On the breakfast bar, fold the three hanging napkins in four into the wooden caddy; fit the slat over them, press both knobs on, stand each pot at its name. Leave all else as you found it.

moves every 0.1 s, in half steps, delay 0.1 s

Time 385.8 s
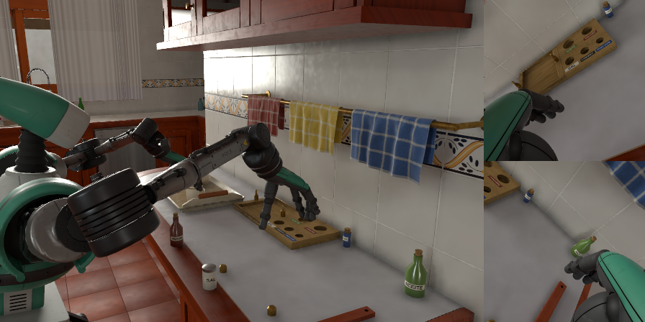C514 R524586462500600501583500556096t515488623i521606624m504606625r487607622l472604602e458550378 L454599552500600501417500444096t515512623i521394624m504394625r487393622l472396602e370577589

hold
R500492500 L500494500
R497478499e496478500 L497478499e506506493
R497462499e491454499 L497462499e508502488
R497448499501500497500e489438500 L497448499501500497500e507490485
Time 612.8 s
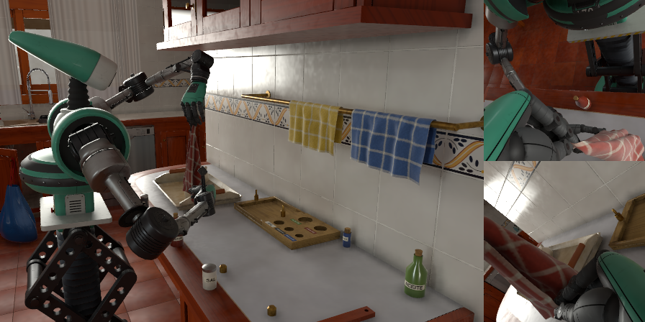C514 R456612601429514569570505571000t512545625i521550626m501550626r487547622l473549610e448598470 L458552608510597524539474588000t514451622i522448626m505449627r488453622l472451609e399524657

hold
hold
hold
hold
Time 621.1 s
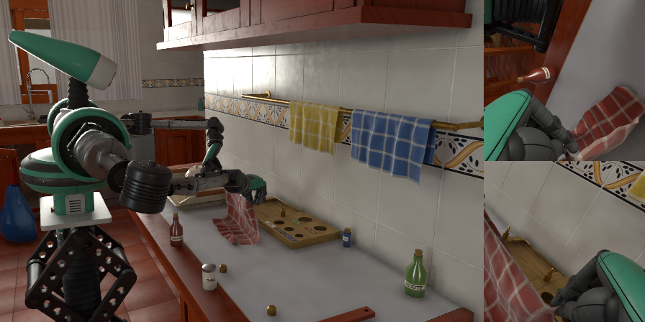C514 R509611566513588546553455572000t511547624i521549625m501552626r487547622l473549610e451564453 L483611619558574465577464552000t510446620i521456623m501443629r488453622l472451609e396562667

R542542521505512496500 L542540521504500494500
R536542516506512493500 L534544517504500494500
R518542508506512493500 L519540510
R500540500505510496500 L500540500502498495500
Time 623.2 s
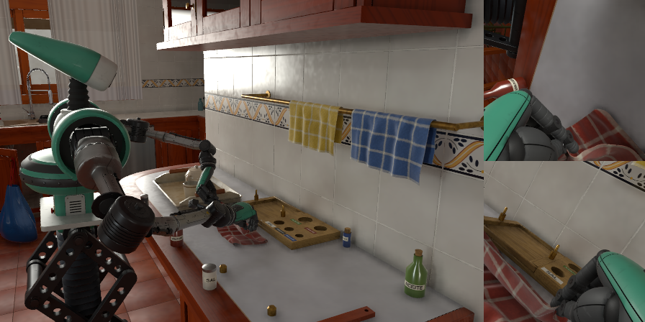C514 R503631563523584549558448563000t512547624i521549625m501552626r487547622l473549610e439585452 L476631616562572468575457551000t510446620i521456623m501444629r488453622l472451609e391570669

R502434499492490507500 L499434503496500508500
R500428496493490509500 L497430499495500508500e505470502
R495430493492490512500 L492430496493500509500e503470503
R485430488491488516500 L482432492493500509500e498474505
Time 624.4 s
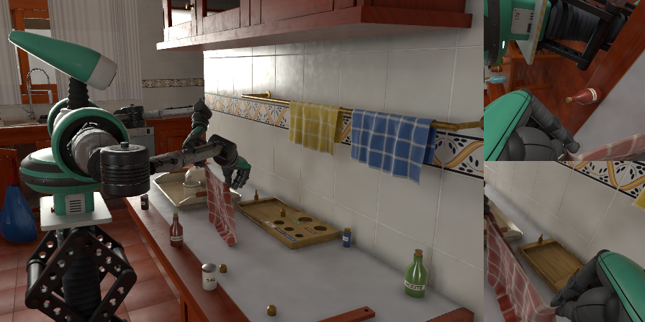C514 R489591556482591537553478582000t511548624i521549625m501553626r487547622l473549610e442553446 L462590609546578458581482555000t510446620i521456623m501444629r488453622l472451609e387556673

R474462486496494517500 L472464487494502507500
R482474492498496511500 L479476491496500506500
R490484495498498507500 L487484494
R495494498
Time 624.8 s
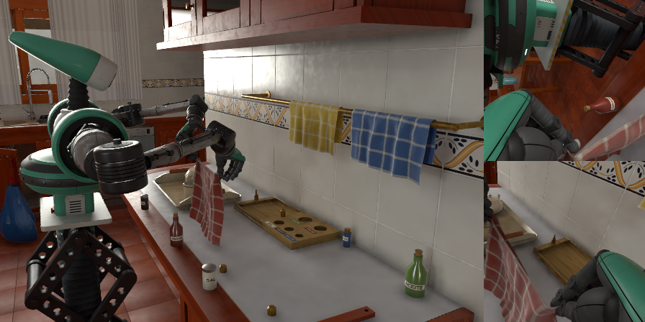C514 R483584553471589534552485584000t511548624i521549625m501553626r487547622l473549610e441552445 L457584607542579455582488556000t510446620i521456623m501444629r488453622l472451609e385554674

hold
R500500500501500502500
hold
hold
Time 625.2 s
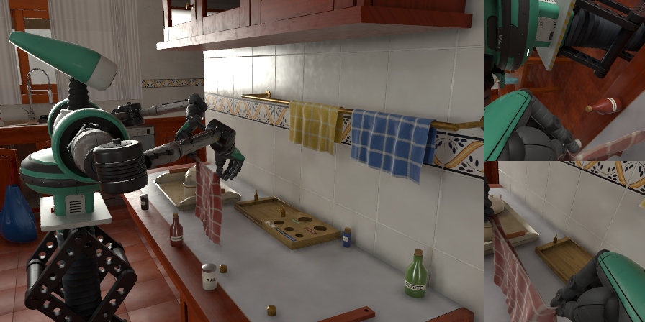C514 R483584553470589534552486584000t511548624i521549625m501553626r487547622l473549610e441551445 L456583606542579455582488556000t510446620i521456623m501444629r488453622l472451609e385554674

hold
hold
hold
hold
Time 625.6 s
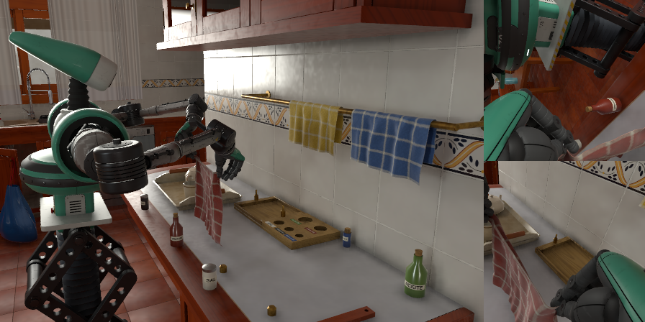C514 R483584553470589534552486584000t511548624i521549625m501553626r487547622l473549610e441551445 L456583606542579455582488556000t510446620i521456623m501444629r488453622l472451609e385554674

hold
hold
hold
hold
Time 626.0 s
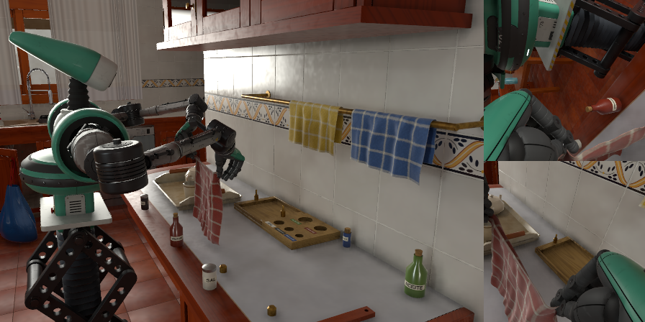C514 R483584553470589534552486584000t511548624i521549625m501553626r487547622l473549610e441551445 L456583606542579455582488556000t510446620i521456623m501444629r488453622l472451609e385554674

hold
hold
hold
hold
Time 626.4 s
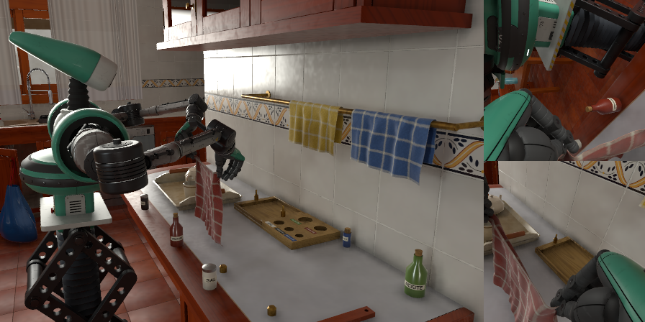C514 R483584553470589534552486584000t511548624i521549625m501553626r487547622l473549610e441551445 L456583606542579455582488556000t510446620i521456623m501444629r488453622l472451609e385554674

hold
hold
hold
hold
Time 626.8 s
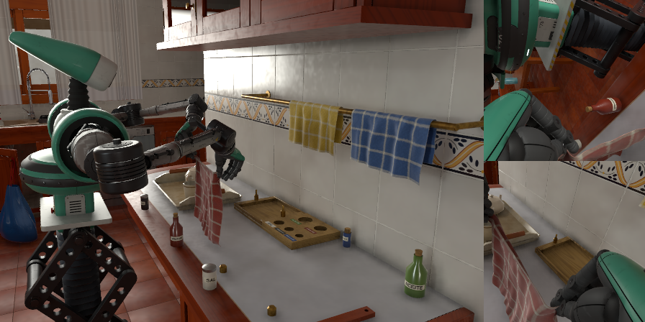C514 R483584553470589534552486584000t511548624i521549625m501553626r487547622l473549610e441551445 L456583606542579455582488556000t510446620i521456623m501444629r488453622l472451609e385554674

hold
hold
R502504499499500498500 L501506502
R503514501498500494500 L503514503
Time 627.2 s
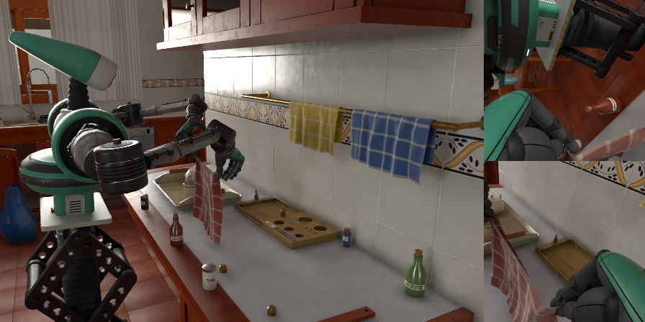C514 R483584553470589534552486584000t511548624i521549625m501553626r487547622l473549610e441551445 L456583606542579455582488556000t510446620i521456623m501444629r488453622l472451609e385554674

R508526504497500491500 L508528505502500499500
R512536508497502486500 L515536507503500497500
R519536512497504482500 L521536509502500495500
R525530514498508477500 L526530514504500494500
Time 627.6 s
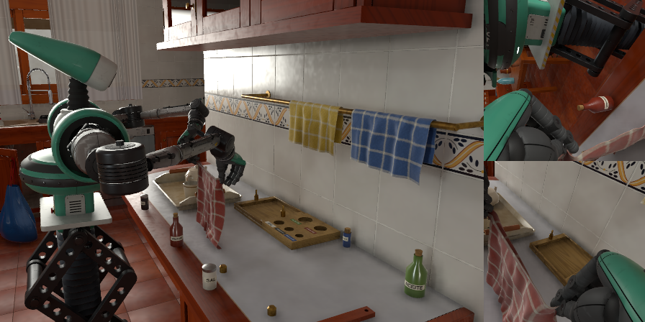C514 R485590554478592532552483584000t511548624i521549625m501553626r487547622l473549610e441552445 L459590607543578456582486556000t510446620i521456623m501444629r488453622l472451609e386556674

R532522516499510475500 L534524517505500492500e514500493
R534518517499512475500 L539518520507500491500e516496492
R537516518499516475500 L539514520505500492500e516496492
R536516521500518477500 L539516520505500492500
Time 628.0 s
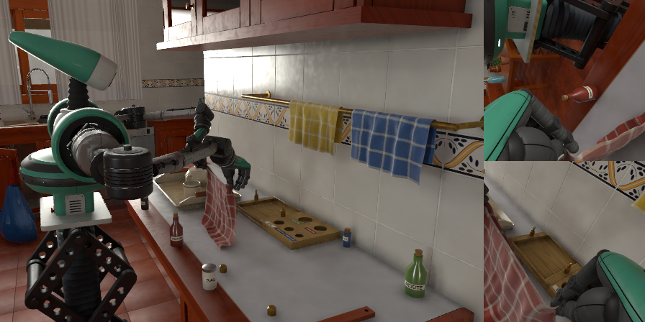C514 R493595558496595532555475580000t512548624i522549625m501553627r487547622l473549610e444555447 L466594611547578458581480555000t510446620i521456623m501444629r488453622l472451609e389557672

R536512521498520477500 L539512520505500492500
R535510519499522479500 L539512518505500492500
R535512519501522478500 L537512518505500492500
R533516520501520480500 L537516518505498492500
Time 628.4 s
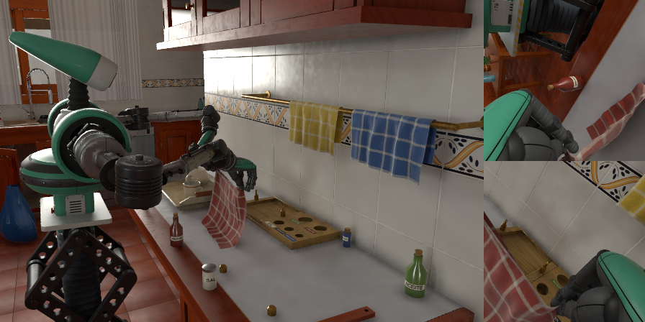C514 R501598562515594531562467571000t512548623i522550625m500554627r487547622l473549610e448561450 L475597615551576461580473554000t510446620i521456623m501444629r488453622l472451609e393557670

R533524520501514485500 L537524518505498492500
R535532519502510489500 L536532516505500492500
R534542517503508490500 L534540517504500494500
R533548513503506490500e510532520 L533548515504500494500e516512486
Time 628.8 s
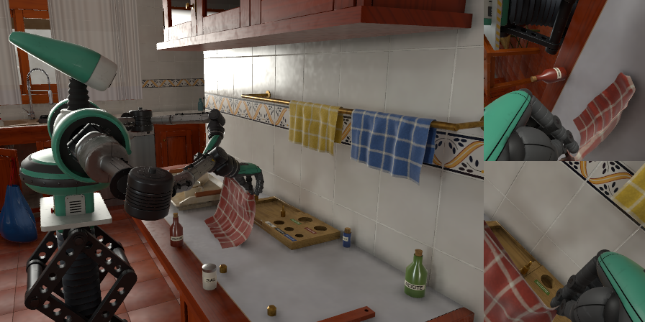C514 R509603566527591530565459565000t512549623i522550625m500554627r487547622l473549610e452568454 L482603619556575464579467552000t510446620i521456623m501444629r488453622l472451609e397559667

R530554512503504490500e507530519 L529554515504498494500e515512488
R526554512505502492500 L526554514504498494500
R521556511508502493500 L522556513504500494500
R518554508508500493500 L518554508504500492500
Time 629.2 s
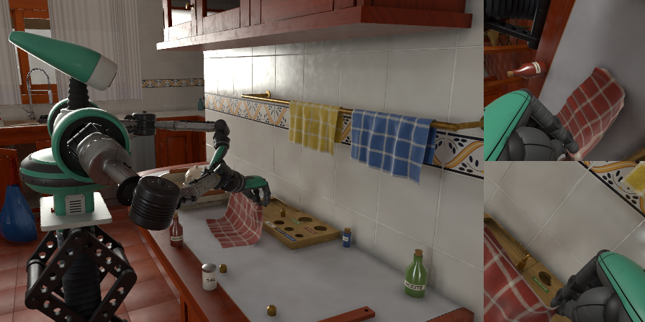C514 R515614569533589532564454562000t512549623i522550625m500554627r487547622l473549610e453575458 L489614622558574466577463552000t510446620i521456623m501444629r488453622l472451609e400562664

R505552502506500493500 L505550502505500492500
R489548493504500494500 L489546493504500494500
R469540486504500494500 L469540486503500497500
R456536478504500494500 L454536481503498497500e464508524
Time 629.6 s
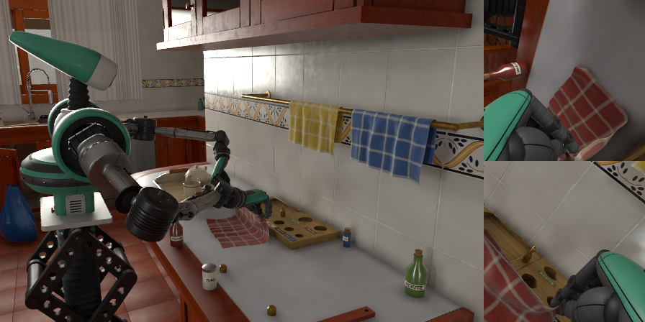C514 R515625569537586536562449560000t512549623i522550625m500554627r487547622l473549610e451582459 L489625622561572468576458550000t510446620i521456623m501444629r488453622l472451609e400567663

R450532476 L451532478e462504525
R453532477 L453530477e467504521
R458528479 L458528479e473510514
R466522483 L464522484
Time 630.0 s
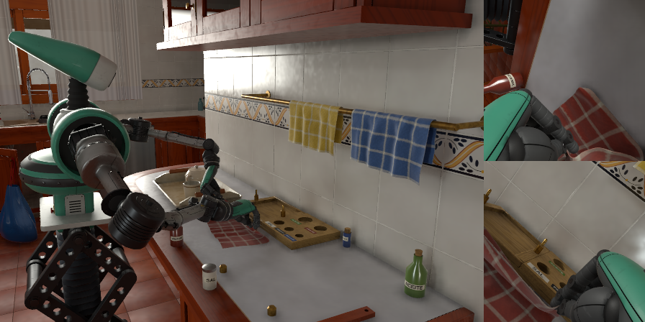C514 R505632564539584537560446559000t512549623i522550625m500555627r487547622l473549610e444584455 L479632618563571469575456550000t510446620i521456623m501444629r488453622l472451609e393569668

R474516488 L474514488
R482510492 L482510492
hold
R499500498
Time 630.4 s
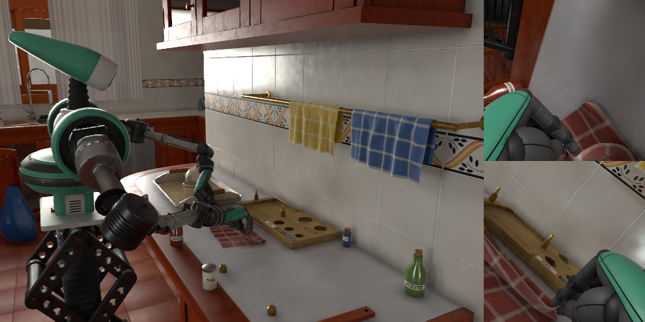C514 R501635562539584537560446559000t511549623i522550625m500555627r487547622l473549610e441584452 L474635615563571469575457550000t510446620i521456623m501444629r488453622l472451609e389570670

hold
hold
hold
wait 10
R501496502 L501494504
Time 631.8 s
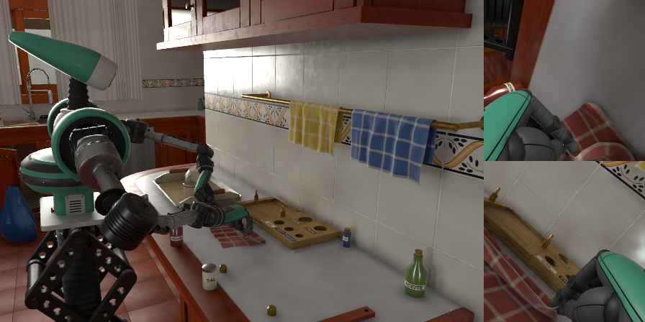C514 R501635562539584537560446559000t511549623i522549625m500555627r487547622l473549610e441583452 L474635615562572469575457550000t510446620i521456623m501444629r488453622l472451609e389570670

R501490504501502502500 L507490506500502500500
R503482509499506503500 L514480514
R507474514498508501500 L521474518500504500500
R513470517498508501500 L530470523498504501500
